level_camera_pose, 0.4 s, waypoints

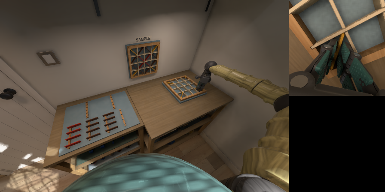R 536 610 720, -1 100 -2, 37 2 93, 14. Base. Camera 1457, 0 70 71, 100 0 0
R634652430499600498537502593014 B500500500

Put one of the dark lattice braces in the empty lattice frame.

R631645429499600498536502593021
